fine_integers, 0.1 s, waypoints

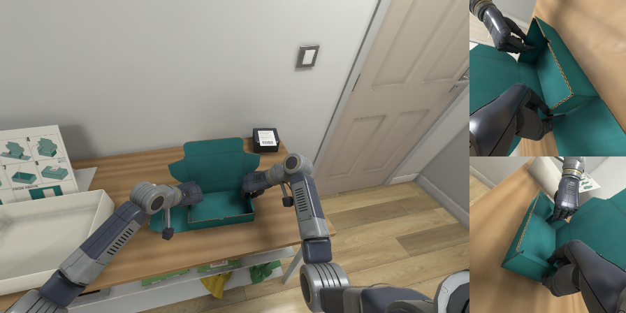R 525 -106 45, 17 8 -98, 15 98 10, 0, tips 14 40 123, 19 57 124, 7 45 62, -10 43 56, -22 41 51. L 530 115 41, 45 20 -87, -27 96 9, 0, tips 10 -37 124, 17 -54 125, 6 -45 63, -10 -43 56, -22 -42 51. Base. Camera 113 -9 658, 72 -7 -69, -10 -99 0
52543,-10612,4545,2395,29653,1349,0,1360,4033,12307,1907,5750,12373,681,4503,6226,-1012,4274,5596,-2172,4139,5086,53013,11453,4056,-3331,26217,2073,0,955,-3696,12403,1659,-5379,12524,632,-4474,6275,-980,-4284,5573,-2169,-4160,5123,0,0,0

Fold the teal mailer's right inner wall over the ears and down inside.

52561,-10472,3706,2361,29732,1283,0,1862,6689,11026,2003,3584,11298,677,4497,6282,-1054,4226,5564,-2127,4140,5075,53111,11516,3982,-3350,26226,2091,0,1010,-3379,12413,1555,-5706,12532,630,-4476,6266,-990,-4305,5534,-2107,-4075,5195,-1,16,9
